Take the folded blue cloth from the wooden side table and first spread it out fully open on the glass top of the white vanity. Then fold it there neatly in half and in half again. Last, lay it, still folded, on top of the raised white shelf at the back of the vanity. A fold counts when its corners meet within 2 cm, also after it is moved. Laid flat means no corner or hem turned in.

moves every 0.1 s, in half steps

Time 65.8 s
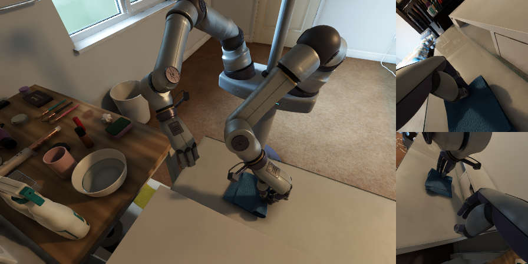C547 R486638343504600495556494417023t517532637i524571638m505572638r486572634 L548654317504600497411505545000t516461637i523445638m506444638r488447634

R553544433494464496500
R545538440494470498500
R534530452494476498500
R522518469496484498500
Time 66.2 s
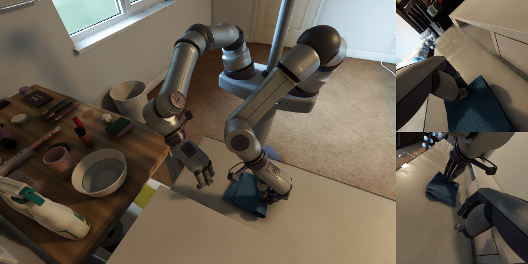C547 R496645332507600494572490431023t517532637i524571638m505572638r486572634 L548655317504600497411505545000t516461637i523445638m505444638r488447634

R509508486
hold
hold
Rt501500500i500502500
R500500500t519506500i502517502m500507502r500502501
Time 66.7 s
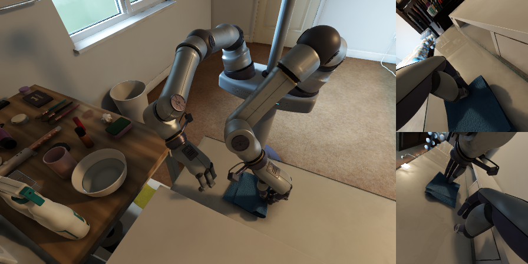C547 R496646331508599493573490432024t518532637i524573638m505572638r486572634 L548655317504600497411505545000t516461637i523445638m506444638r488447634

Rt545527489i504545497m500528505r499516502
Rt552548472i507571478m500564497r496544500
Rt533561457i507563469m500577480r493572482
Rt501556456i504534477m500558475r493565472
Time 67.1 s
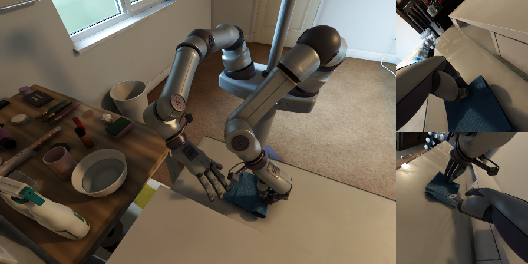C547 R496646331508599493573490432043t578588602i532649615m505647630r481634627 L548655317504600497411505545000t516461637i523445638m506444638r488447634

Rt486536471i501511491r496534480
Rt495512488i501506494m500509492
Rt499499502i500499501m500491507r500498502
Rt495490513i499488511m500446524r503475516
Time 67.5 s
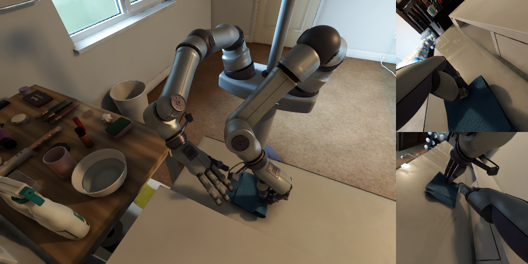C547 R496646331508599493573490432029t567609586i533654611m506655625r479652615 L548655317504600497411505545000t516461637i523445638m505444638r488447634

Rt484484518i497477519m500389503r508416518
Rt474480515i497475518m500388466r510387482
Rt477487508m500427442r507408452
Rt486493503i499490505r503456449
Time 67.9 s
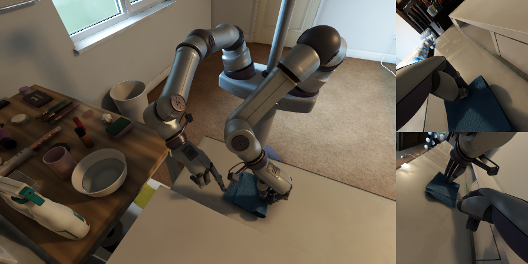C547 R496646331507599493573490432000t539589604i530627631m505530594r489531597 L548655317504600497411505545000t516461637i523445638m506444638r488447634

Rt495497500r501488476
Rt499497500m500499494r500497490
R502504502r500499494
R506520506502498502500t500498500
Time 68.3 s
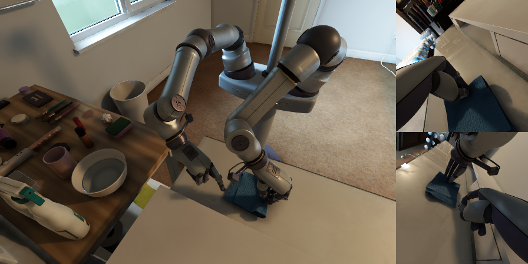C547 R496646331507599493573490432000t536586604i529624633m506528584r489525579 L548655317504600497411505545000t516461637i523445638m506444638r488447634

R510536508504496504500
R512546509504494504500
R508544508
R504538504
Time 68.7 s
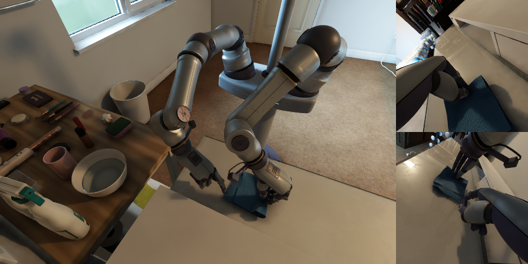C547 R498656333505600495575493435000t536586604i529624633m505528583r489525577 L548655317504600497411505545000t516461637i523445638m506444638r488447634

R502528502
R500516500
R502504498
R510500493
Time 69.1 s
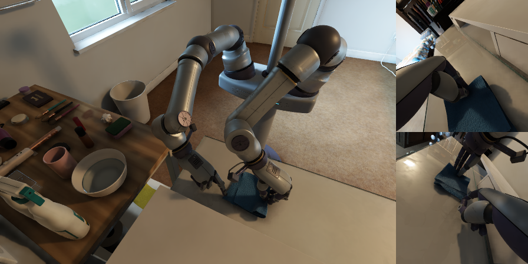C547 R499659333505600495575493434000t536586604i529624633m505528583r489525577 L548655317504600497411505545000t516461637i523445638m506444638r488447634

R519500489
R523500487
R519500487
R510500493
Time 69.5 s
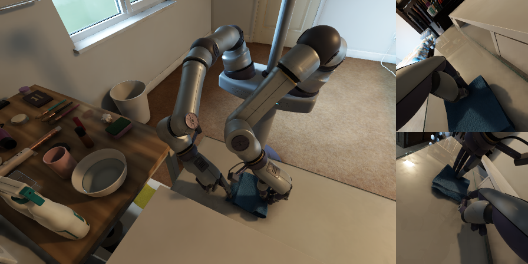C547 R503659330505600495575493434000t536586604i529624633m505528583r489525577 L548655317504600497411505545000t516461637i523445638m506444638r488447634

hold
hold
hold
R498496502
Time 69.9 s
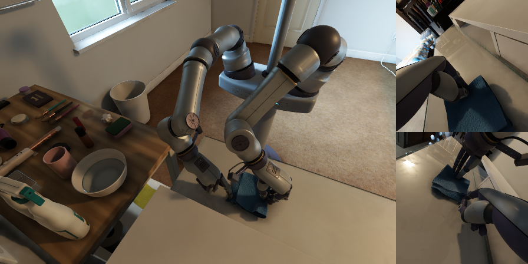C547 R503659330505600495575493434000t536586604i529624633m505528583r489525577 L548655317504600497411505545000t516461637i523445638m506444638r488447634

R490482507 Lt503473488i499516493m500506496r500497500
R479468517 Lt501490496i500499499m500494499r499489501
R460462530498502498500 L500500500t500510500i502484501m500483501r498480500
R446462539498506496500 L500498500t500517500i502483499m500480500r498479499
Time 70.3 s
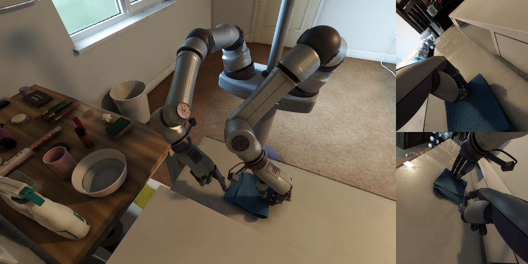C547 R497652335506600494574492434000t536586604i529624633m506528583r489525577 L548655317504600498411505545013t517463636i524435639m506432638r487431635

R436464547496510496500 L500496500t500519501i502481499m500484500r499486499
R434468547494512496500 L500496500t500509500i501490499m500493500
R444476539496510496500 L498496500t500502500r500498500
R458482530498506496500 L500492500r500499500
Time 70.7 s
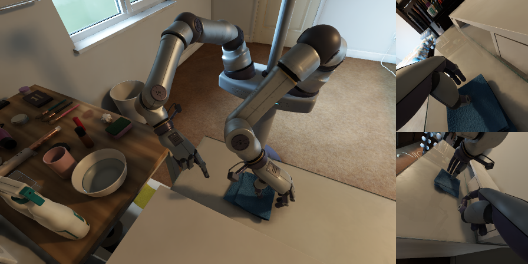C547 R484645344509599490569487428000t536586604i529624633m506528583r489525577 L548654317504600498411505545039t517476637i525421638m506421638r486421634

R479492515 L502480500
R494498506500502498500 L502468504
R500500500 L507468518502500502500
L512476531
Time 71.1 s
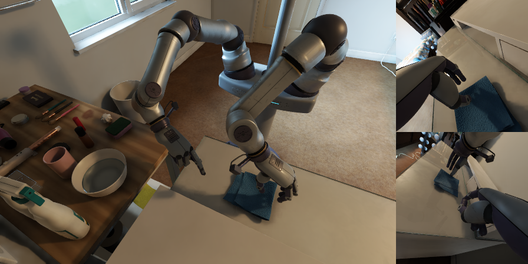C547 R482645345510599490568486428000t536586604i529624633m505528583r489525577 L549648319503600498411504545039t517476637i525421638m506421638r486421634

L516488533502500504500
L516496533502500504500
L511498521502500502500
hold
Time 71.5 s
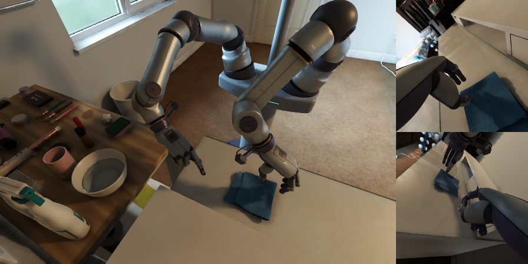C547 R482645345510599490568486428000t536586604i529624633m505528583r489525577 L552646325501600499411502545039t517476637i525421638m506421638r486421634

hold
hold
L508512500502500502500t500499500m500501500r500503500
L516524501t500494499i500503500m500502499
L514530501t500498500i500502500m500503500
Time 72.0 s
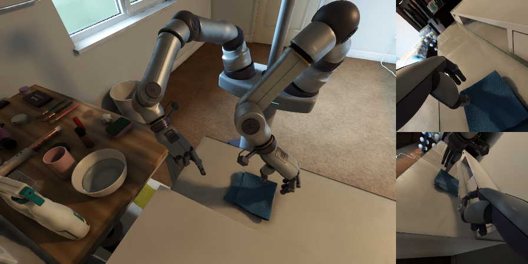C547 R482645345510599490568486428000t536586604i529624633m505528583r489525577 L553649325501600500411501545036t517474637i525422638m506422638r486423634

L506530500t500496500m500502500
L504528500500500502500t501491498i500505499m500504499
L502524500t500498500i500501500m500501500
L500514500t499503500
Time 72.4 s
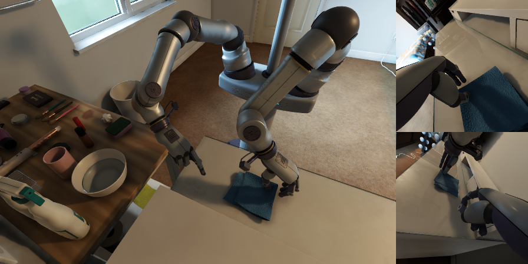C547 R482645345510599490568486428000t536586604i529624633m506528583r489525577 L554655325500600500411500545025t517467636i525426637m506425637r486424634

Lt499505501
L500500500
hold
Lt500498500i500502500m500503500r500503500
L498500502t500496500i500504500m500505500r500505500
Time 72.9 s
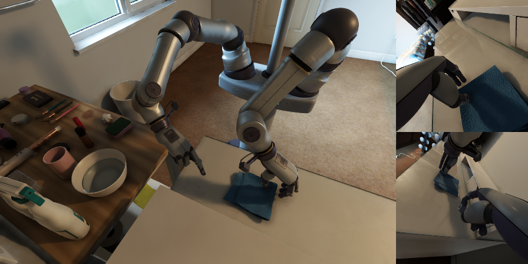C547 R482645345510599490568486428000t536586604i529624633m506528583r489525577 L554656325500600500411500545029t517471637i525426638m505426638r486425634

L494500502t500496500i500504500m500505500r500505500
L494500502t500496500i500504500m500505500r500505500
L494500502t500497500i500504500m500505500r500505500
L494500504t500497500i500504500m500505500r500505500
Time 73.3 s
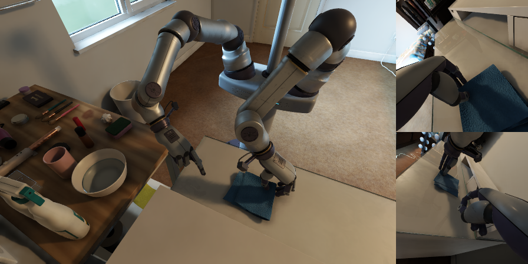C547 R482645345510599490568486428000t536586604i529624633m506528583r489525577 L553656326500600500411500545018t517466637i524431638m506433638r487432634

L494500504t500497500i500504500m500505500r500505500
L496500504t500496500i500504500m500505500r500505500
L496500504t500496500i500504500m500505500r500505500
L494500502t500496500i500505500m500506500r500505500
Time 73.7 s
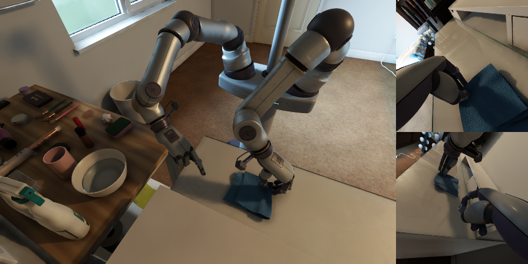C547 R482645345510599490568486428000t536586604i529624633m505528583r489525577 L552656326500600500411500545011t517464637i524435638m506438639r487439634

L494500502t500495500i500505500m500506499r500505500
L496502502t500494500i500505500m500507499r500505500
L496502502t499492499i499506500m500507499r500505500
Lt499492499i499506499m500506499r500505500
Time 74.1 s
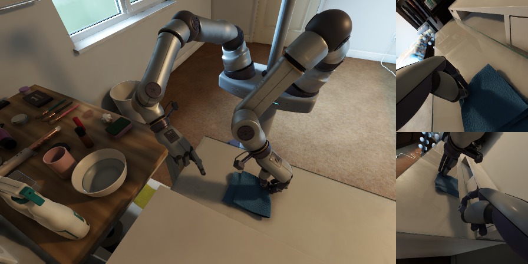C547 R482645345510599490568486428000t536586604i529624633m505528583r489525577 L551656327500600500411500545002t517461638i523441639m506444639r488445634

Lt500496499i499507499
Lt500491497i500505498
Lt501479493i499511496m500507497
Lt503468488i499516493m500510495
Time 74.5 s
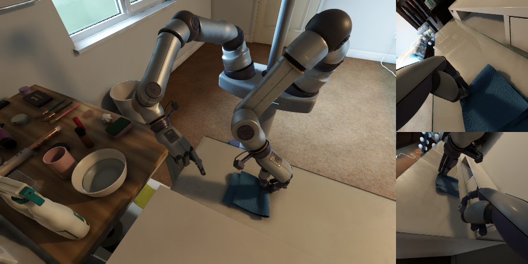C547 R482645345510599490568486428000t536586604i529624633m506528583r489525577 L551655327500600500411500545000t517460638i523443639m505445639r488447634

Lt504465485i499518491m500511494
Li498519491
L500502500
L500498500
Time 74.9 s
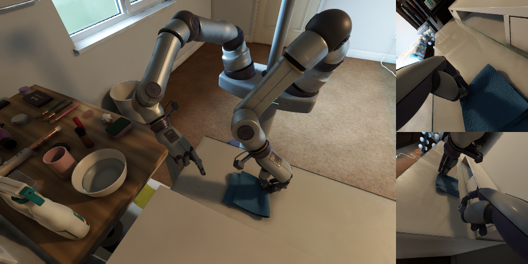C547 R482645345510599490568486428000t536586604i529624633m506528583r489525577 L551655327499600500411500545000t517459638i523443638m506444639r488447634

L498478502
L494456504
L490438505
L486430507
